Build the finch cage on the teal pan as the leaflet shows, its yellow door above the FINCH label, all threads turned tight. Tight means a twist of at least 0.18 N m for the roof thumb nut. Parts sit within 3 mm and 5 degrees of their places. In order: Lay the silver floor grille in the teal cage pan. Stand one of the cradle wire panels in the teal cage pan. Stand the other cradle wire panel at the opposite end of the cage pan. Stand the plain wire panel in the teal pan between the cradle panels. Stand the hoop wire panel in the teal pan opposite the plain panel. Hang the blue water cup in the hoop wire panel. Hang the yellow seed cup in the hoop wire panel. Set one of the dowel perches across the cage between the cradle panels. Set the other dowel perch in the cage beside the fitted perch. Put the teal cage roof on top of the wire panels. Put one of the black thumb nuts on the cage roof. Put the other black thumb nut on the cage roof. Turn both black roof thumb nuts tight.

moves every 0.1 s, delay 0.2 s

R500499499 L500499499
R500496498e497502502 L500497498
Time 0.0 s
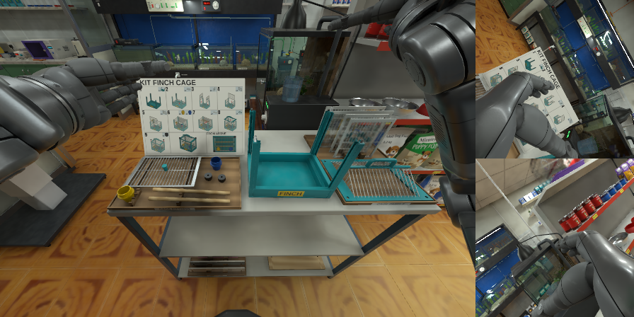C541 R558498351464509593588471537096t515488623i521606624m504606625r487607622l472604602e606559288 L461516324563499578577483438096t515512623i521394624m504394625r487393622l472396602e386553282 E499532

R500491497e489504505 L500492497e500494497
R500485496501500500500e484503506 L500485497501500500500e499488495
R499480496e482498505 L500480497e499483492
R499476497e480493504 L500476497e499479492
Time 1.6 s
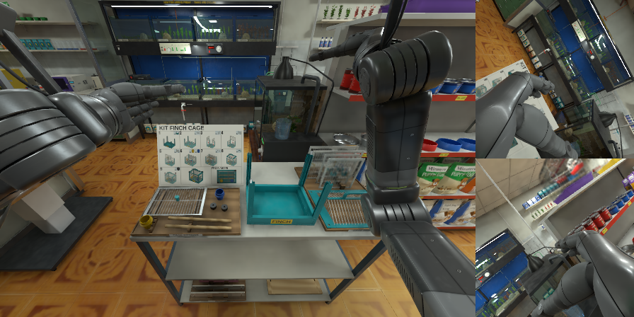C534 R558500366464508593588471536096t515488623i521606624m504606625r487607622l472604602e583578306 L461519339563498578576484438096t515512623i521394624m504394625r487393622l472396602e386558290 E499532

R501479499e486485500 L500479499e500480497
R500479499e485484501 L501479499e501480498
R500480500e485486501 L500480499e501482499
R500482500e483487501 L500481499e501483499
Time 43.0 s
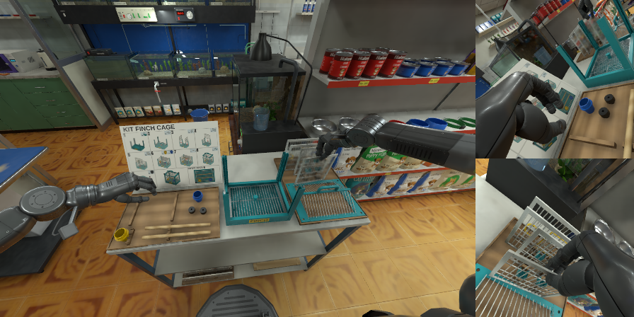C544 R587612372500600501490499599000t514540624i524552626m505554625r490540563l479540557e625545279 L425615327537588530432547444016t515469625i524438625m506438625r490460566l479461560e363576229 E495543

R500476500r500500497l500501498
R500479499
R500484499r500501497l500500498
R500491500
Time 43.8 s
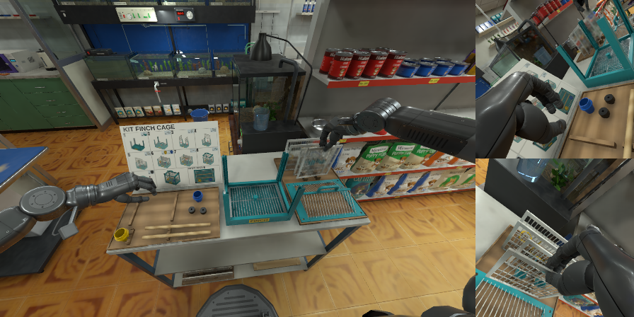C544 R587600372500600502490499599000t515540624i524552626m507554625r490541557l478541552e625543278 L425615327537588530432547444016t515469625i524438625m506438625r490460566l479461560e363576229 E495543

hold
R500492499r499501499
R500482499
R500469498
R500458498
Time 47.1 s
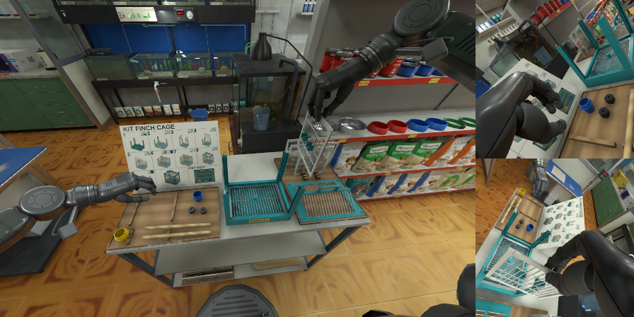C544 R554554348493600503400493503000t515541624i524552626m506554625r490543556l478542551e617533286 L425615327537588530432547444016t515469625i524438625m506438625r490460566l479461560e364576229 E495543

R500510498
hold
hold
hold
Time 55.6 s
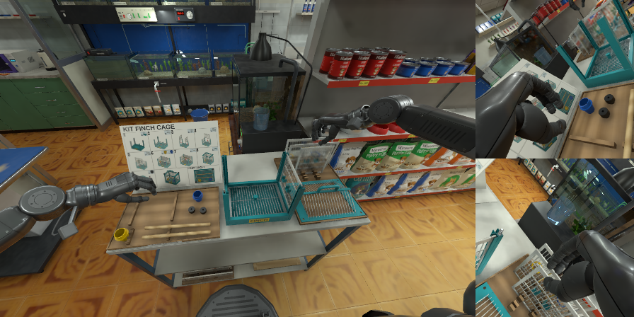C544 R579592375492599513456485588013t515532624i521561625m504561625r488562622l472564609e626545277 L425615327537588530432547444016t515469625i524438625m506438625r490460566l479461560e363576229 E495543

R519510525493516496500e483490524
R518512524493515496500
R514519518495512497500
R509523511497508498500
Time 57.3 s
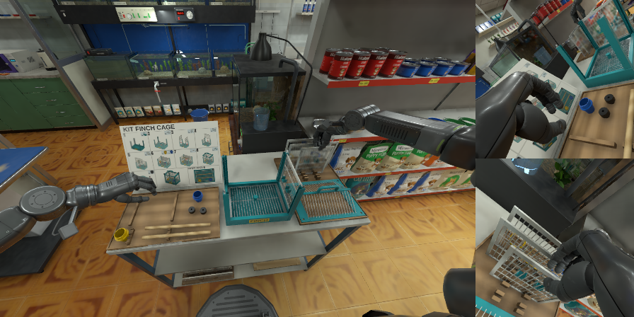C544 R591613389500600500484500599013t515532624i521561625m504559624r488562622l472564609e616548292 L425615327537588530432547444016t515469625i524438625m506438625r490460566l479461560e363576229 E495543

Rm500504502
R500501500t500503500i500498500m500500501r500497500l500497500
Rt500505500i500496500m500497501r500495500l500495500
Rt500505500i500496500r500495500l500495500
Rt500505500i500495500m500496501r500495500l501494500
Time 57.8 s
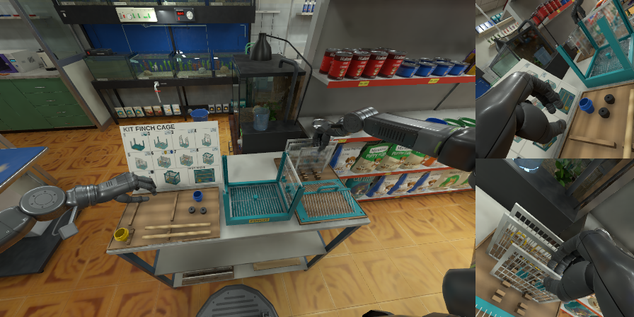C544 R591614389500600500484500599009t515534624i521560625m504557625r488560622l472561609e616548292 L425615327537588530432547444016t515469625i524438625m506438625r490460566l479461560e363576229 E495543

Rt500505500i500495500m500496500r500495500l501495500
Rt500501500i500495500m500495500r500495500l500495500
R500497499t500499500i500495500m500499500r500496500e499496501
R500490499500498500500t501516494i500493497m500496498r500495500l500496500
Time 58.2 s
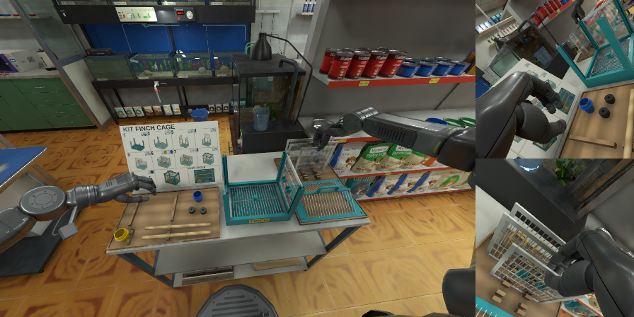C544 R591614389500600500484500599001t515538625i521555626m504554626r488553622l473555609e616548292 L425615327537588530432547444016t515469625i524438625m506438625r490460566l479461560e363576229 E495543

R500480499500495500500t504533484i499486493m500493495
R500470499500494501500t506543475i499481489m501489494r501494497
R500463498501494501500t505540476i498479489m501489494r501492496
R500457495501495500500t505538478i499477488
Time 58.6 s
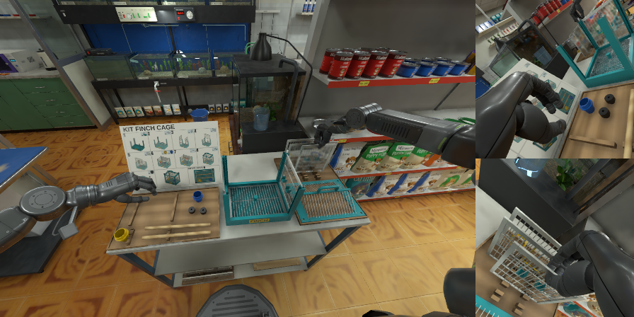C544 R591607389500600500479500598000t516541624i520555625m504553625r487550622l472551609e616546291 L425615327537588530432547444016t515469625i524438625m506438625r490460566l479461560e363576229 E495543

R500452493502497500500i499474487m500488494r501496498e504484492
R500448492503498500500t503536478m500489494e505482488
R501446491503499500500e505485488
R501445490503500500500e504485489
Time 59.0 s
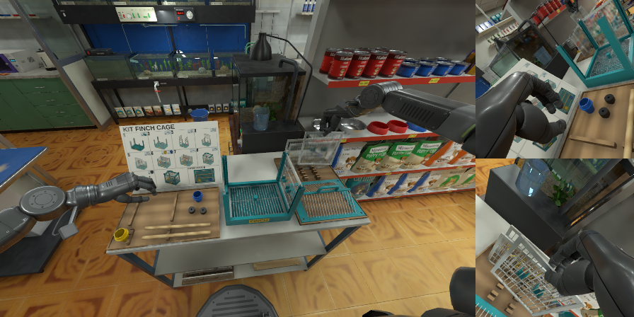C544 R591588387500600503474497596000t518542623i521556626m505552625r488548621l472551609e618540287 L425615327537588530432547444016t515469625i524438625m506438625r490460566l479461560e363576229 E495543

R501446490503501501500e502483491
R498447489503502501500
R492449488503504500500t501536478i498474486r500497499
R480461484502508500500
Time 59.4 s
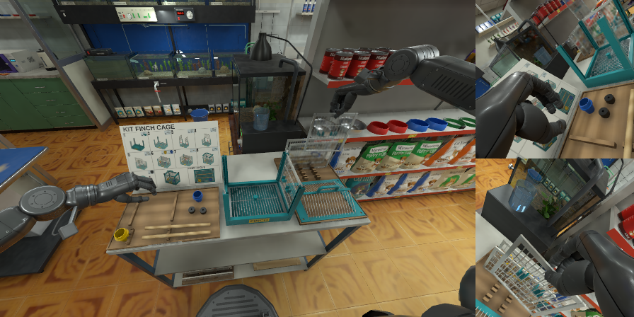C544 R590562382499600509476491597000t518542623i521556626m503552625r488548621l472551609e620533282 L425615327537588530432547444016t515469625i524438625m506438625r490460566l479461560e363576229 E495543

R469473481502513500500
R461486479501517500500
R458495479500519500500e491481501
R457499480500519500500e486478505
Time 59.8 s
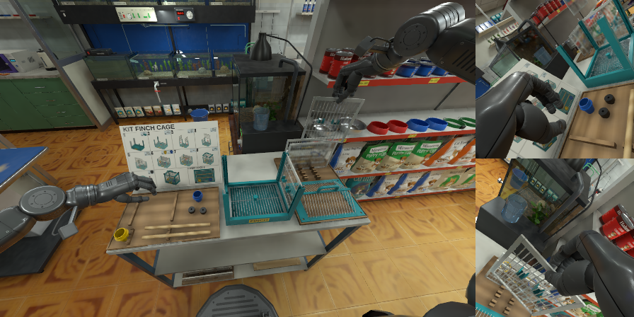C544 R577553374501599511495489599000t517542623i521556626m503552625r488548621l472551609e619528280 L425615327537588530432547444016t515469625i524438625m506438625r490460566l479461560e363576229 E495543

R457499481500519500500
R457500480500519500500t500536479i498473486r501496498
R457500480500519501500
R458499480500519501500e467475516
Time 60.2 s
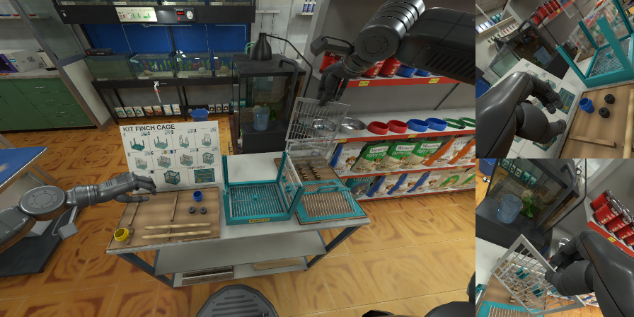C544 R561553367504599511519489598000t517542623i521556626m503552625r488548621l472551609e612519284 L425615327537588530432547444016t515469625i524438625m506438625r490460566l479461560e364576229 E495543

R458499480500519500500e462474516
R458499480500519500500e458476517
R458500480500519501500e455479517
R458500481500519501500e452482515
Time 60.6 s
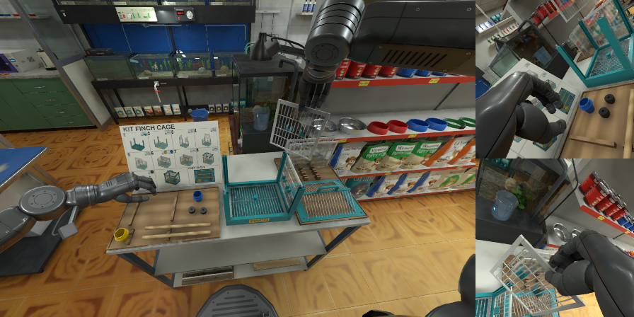C544 R543553359507599510545488588000t517542623i521556626m503552625r488548621l472551609e597508291 L425615327537588530432547444016t515469625i524438625m506438625r490460566l479461560e364576229 E495543

R460501483499519501500e449485514
R461502484499519500500
R461502484500519500500e445487507
R462503486500519500500t499536479e444488502
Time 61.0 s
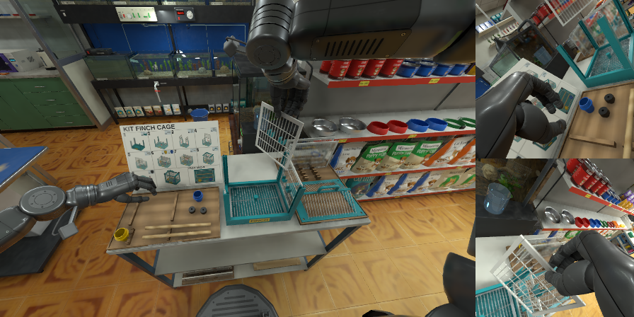C544 R523554351509599507571489570000t517542623i521556626m503552625r488548621l472551609e576502297 L425615327537588530432547444016t515469625i524438625m506438625r490460566l479461560e364576229 E495543

R463502488500519500500e445493501
R464504489500518501500
R464505490500518501500
R467504491500517500500e457516509
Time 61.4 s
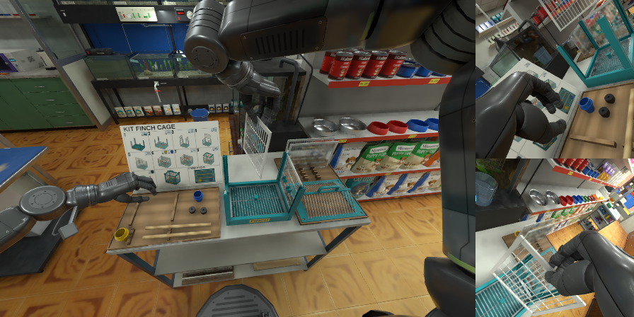C544 R507556346510599504587489548000t517542623i521556626m503552625r488548621l472551609e554499299 L425615327537588530432547444016t515469625i524438625m506438625r490460566l479461560e364576229 E495543

R471503492500516500500e460516506
R478503493500512500500e467509499
R485501495501508500500t498535479i498473485e475502494
R494500497501504501500e486500496
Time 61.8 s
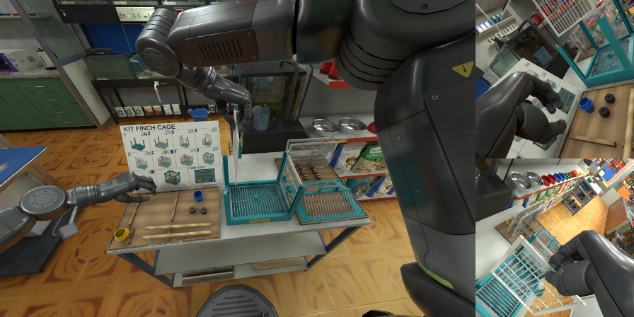C544 R496557343511599502595489530000t517542623i521556626m503552625r488548621l472551609e537504300 L425615327537588530432547444016t515469625i524438625m506438625r490460566l479461560e364576229 E495543

hold
hold
hold
hold
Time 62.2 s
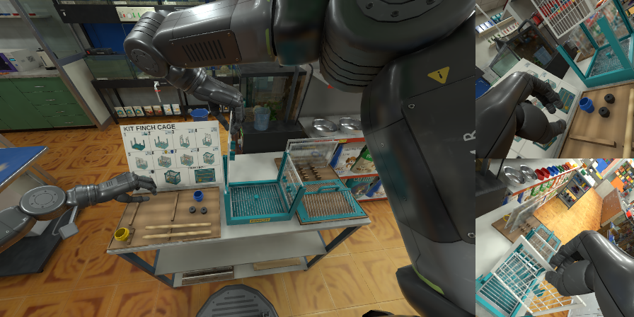C544 R494558343510599502596489527000t516542623i520556626m503552625r488548621l472551609e534504299 L425615327537588530432547444016t515469625i524438625m506438625r490460566l479461560e364576229 E495543

R500499499
R497500498500498499500
R491502498499496497500
R487504498499494496500
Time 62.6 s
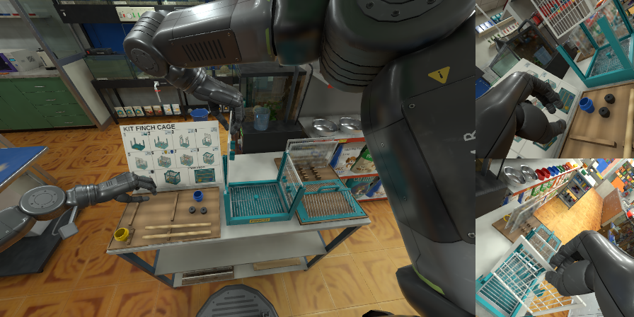C544 R493558343511599503595489528000t516542623i520556626m503552625r488548621l472551609e534504299 L425615327537588530432547444016t515469625i524438625m506438625r490460566l479461560e364576229 E495543

R486505497500493497500t497535480i499472485
R490503497500495498500
hold
hold
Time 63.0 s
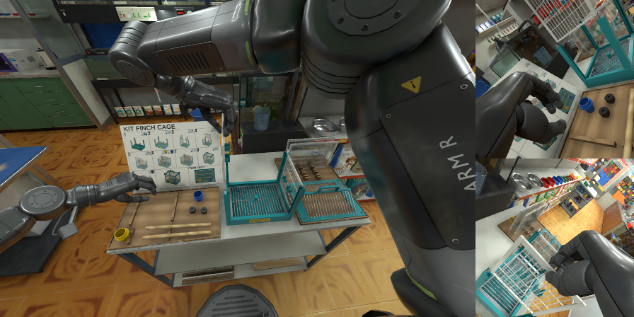C544 R488560342516599503592485536000t516542624i520556626m503552625r488548621l472551609e528506299 L425615327537588530432547444016t515469625i524438625m506438625r490460566l479461560e364576229 E495543

hold
hold
hold
hold
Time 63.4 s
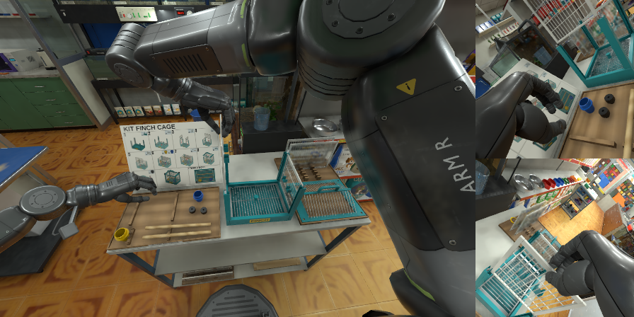C544 R488560342515599503592485536000t516542624i520556626m503552625r488548621l472551609e528506299 L425615327537588530432547444016t515469625i524438625m506438625r490460566l479461560e364576229 E495543

R502499499
hold
hold
hold
R501503500
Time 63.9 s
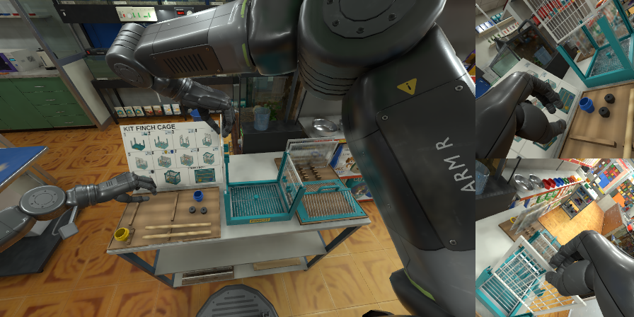C544 R488560342515599503592485536000t516542624i520556626m503552625r488548621l472551609e528506299 L425615327537588530432547444016t515469625i524438625m506438625r490460566l479461560e364576229 E495543

R501507500501500501500
R501509500
R502507500e500507506
R502504499
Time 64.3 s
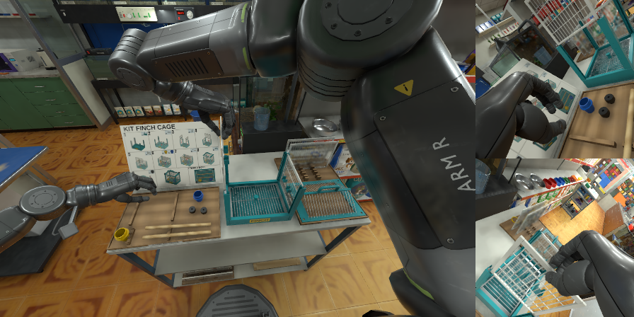C544 R488563342515599503592485536000t516542624i520556626m503552625r488548621l472551609e528507300 L425615327537588530432547444016t515469625i524438625m506438625r490460566l479461560e364576229 E495543

hold
Rt496535480
hold
R501500499
R502508499
R502518500e500514510
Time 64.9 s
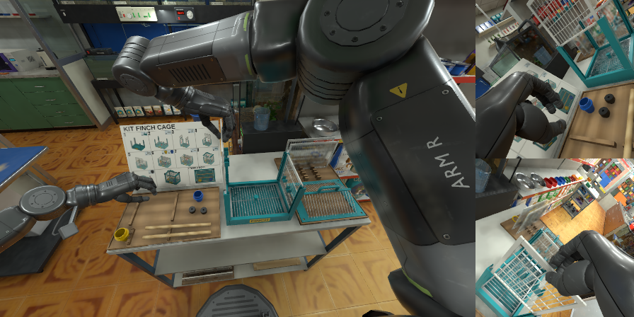C544 R488564342515599503592485536000t516542624i520555626m503552625r488548621l472551609e529509301 L425615327537588530432547444016t515469625i524438625m506438625r490460566l479461560e364576229 E495543

R502527500e501522516
R501534500e500526517
R501536499e499526515
R501537499500501500500e499529514
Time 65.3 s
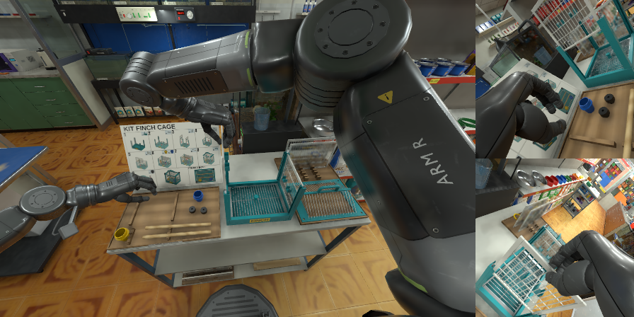C544 R488573342515599503592485536000t516542624i520555626m503552625r488548621l472551609e530516306 L425615327537588530432547444016t515469625i524438625m506438625r490460566l479461560e364576229 E495543

R501537498e499532514
R501535498e499531512
R502534499e499529510
R502532499t496535480i499471484e499527508
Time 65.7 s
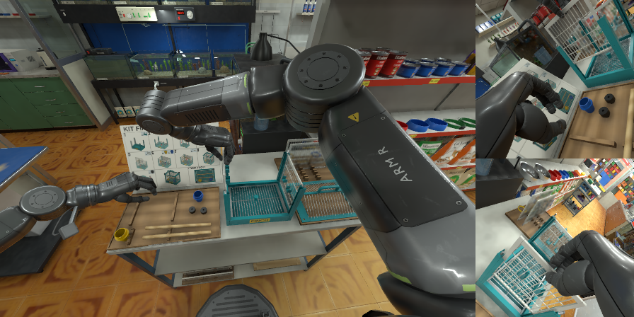C544 R488589342515599503593485535000t516542624i520555626m503552625r488548621l472551609e531529312 L425615327537588530432547444016t515469625i524438625m506438625r490460566l479461560e364576229 E495543

R501525499e498521505
R501516499e498515503
R501511499e498511502
R501509499e498511502
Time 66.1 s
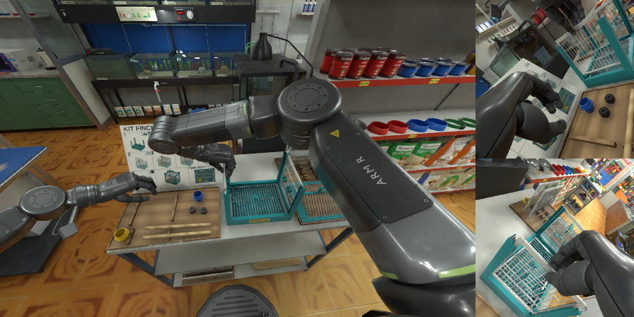C544 R488602342515599503593485535000t516542624i520555625m503552625r488548621l472551609e530538315 L425615327537588530432547444016t515469625i524438625m506438625r490460566l479461560e364576229 E495543

R501505499e498507501
Rt496527487i499478489m501492496r501497499
Rt498510497i500492497m501497499r500499500
Rt500499500i500501500m500501500r500501500l500501500
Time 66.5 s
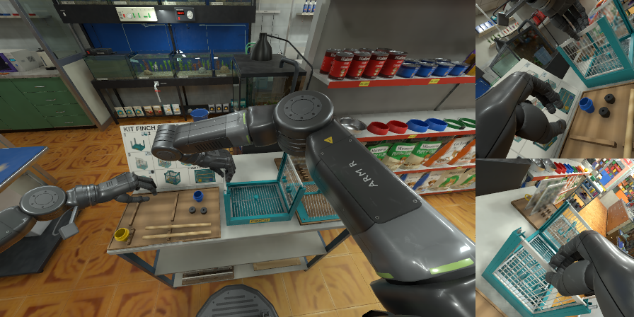C544 R488605342515599503593485535000t516542624i520555625m503552625r488548621l472551609e531541315 L425615327537588530432547444016t515469625i524438625m506438625r490460566l479461560e364576229 E495543

Ri499501500l500502500
Rt499499499i499502499m500502499r500502500l500503500
Rt499498500i500502500m500502500r500503500l500503500
Rt499495500i500505500m500508500r500508500l500506500
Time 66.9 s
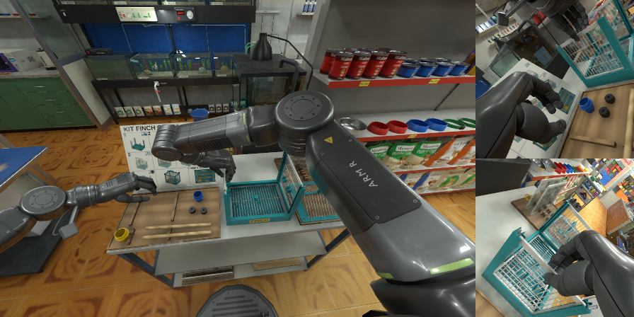C544 R488605342515599503593485535001t516539624i520558626m503553625r488549622l472552609e531541315 L425615327537588530432547444016t515469625i524438625m506438625r490460566l479461560e364576229 E495543

Rt499494500i501505500r500508500l500510500
Ri501502500r500509500
Rm501502500r500506500l500506500
hold
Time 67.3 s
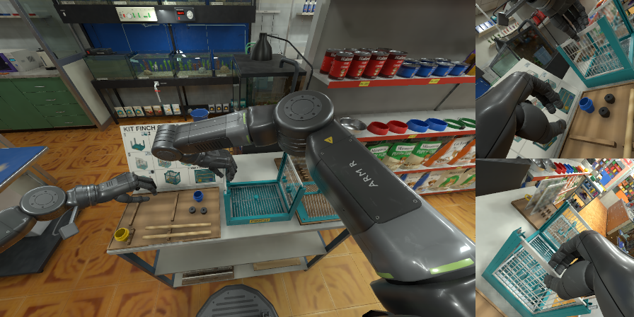C544 R488605342515599503593485535013t515533624i521563625m503561625r488558622l472562609e531541315 L425615327537588530432547444016t515469625i524438625m506438625r490460566l479461560e364576229 E495543

hold
R501490499e498493498
R502480499e499483496
R506470501500498500500e504477496
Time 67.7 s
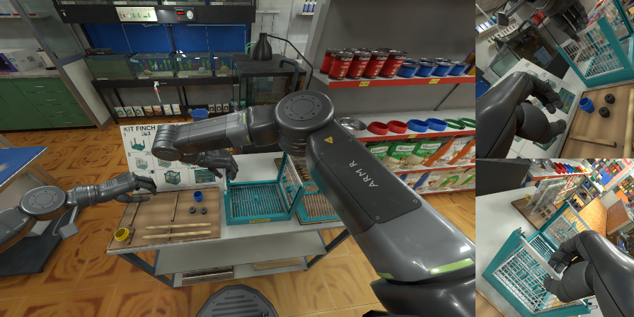C544 R488605342515599503593485535014t515533624i521562626m504561625r488562621l472564609e531540315 L425615327537588530432547444016t515469625i524438625m506438625r490460566l479461560e364576229 E495543

R512468504500495500500e512475497
R523475510501490500500e526480501
R534485516501486500500e536478501
R541494519501483500500e539473497
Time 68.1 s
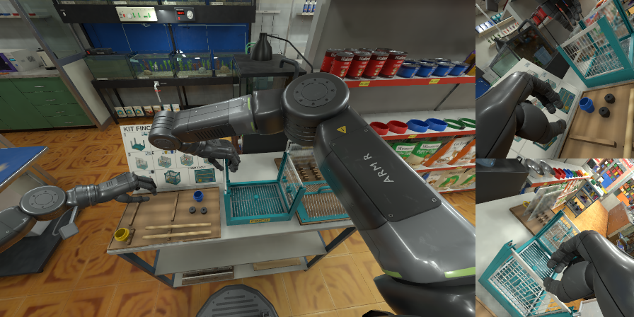C544 R493592345515599505590485542014t515533624i521562626m504561625r488562621l472564609e537530315 L425615327537588530432547444016t515469625i524438625m506438625r490460566l479461560e365576229 E495543

R542498520501482499500e542476495
R542500519501481499500e545486496
R542500519502481500500e549493496
R543501520502481500500
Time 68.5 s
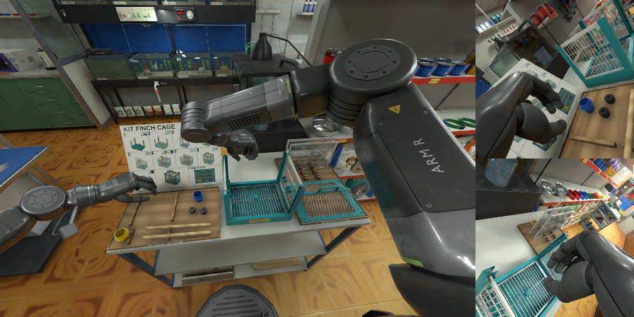C544 R507591352514599509578483561014t515533624i521562626m504561625r488562621l472564609e555521313 L425615327537588530432547444016t515469625i524438625m506438625r490460566l479461560e364576229 E495543

R543501520501482500500
R543501520501482500500
R543501521502482500500
R542501520502481500500
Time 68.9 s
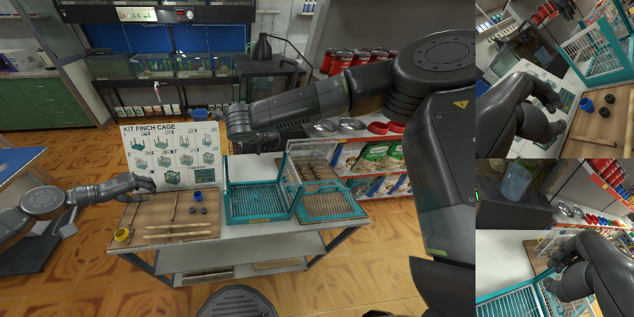C544 R527592362510598515555482581014t515533624i521562626m504561625r488562621l472564609e578521309 L425615327537588530432547444016t515469625i524438625m506438625r490460566l479461560e364576229 E495543

R543501520502481499500
R543501520502481499500
R543501520501482500500
R543501521501482500500e544524474
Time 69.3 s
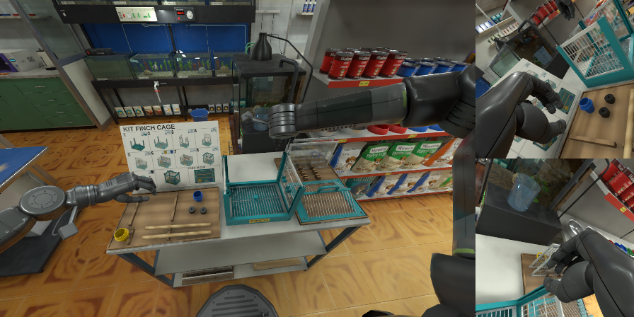C544 R544593371506598520531479593014t515533624i521562626m504561625r488562621l472564609e599526300 L425615327537588530432547444016t515469625i524438625m506438625r490460566l479461560e364576229 E495543

R543501521502481500500e539526474
R544501521502481500500e532522475
R543501521501482500500
R544503523497484499500e513514489
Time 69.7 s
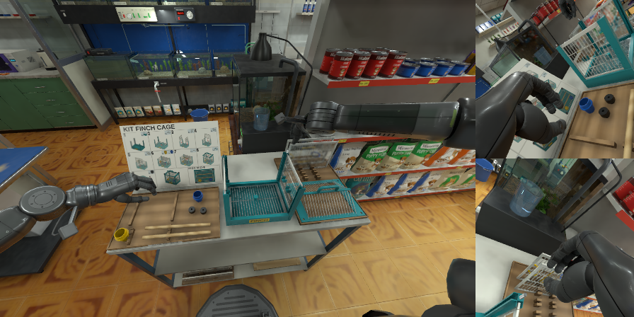C544 R560593379501597522508478597014t515533624i521562626m504561625r488562621l472564609e615535290 L425615327537588530432547444016t515469625i524438625m506438625r490460566l479461560e364576229 E495543

R546505524493486499500
R545507525489491499500
R540510524487496498500
R528518517488498498500
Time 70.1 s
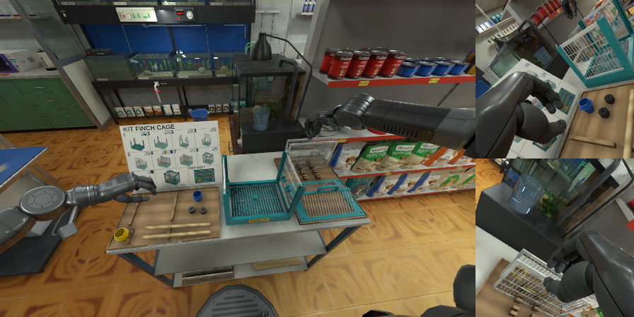C544 R579595389498599516487484598014t515533624i521562626m504561625r488562621l472564609e617539289 L425615327537588530432547444016t515469625i524438625m506438625r490460566l479461560e363576229 E495543

R516523510492499498500
R508522504
R504517500499501499500
R501509499
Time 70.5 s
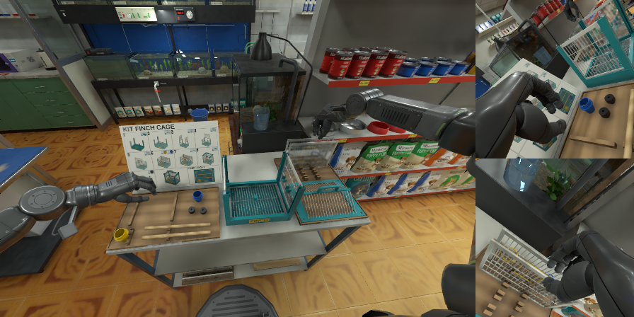C544 R590603395500600500484500599014t515533624i521562626m504561625r488562621l472564609e612544295 L425615327537588530432547444016t515469625i524438625m506438625r490460566l479461560e363576229 E495543

R500502499500500500500
hold
hold
hold
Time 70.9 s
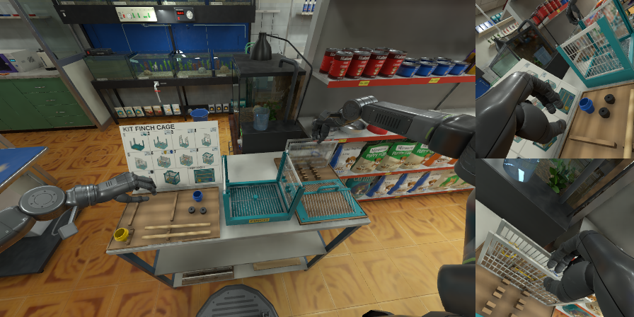C544 R590607395500600500485500599014t515533624i521562626m504561625r488562621l472564609e611545296 L425615327537588530432547444016t515469625i524438625m506438625r490460566l479461560e363576229 E495543

hold
hold
R499499498
hold
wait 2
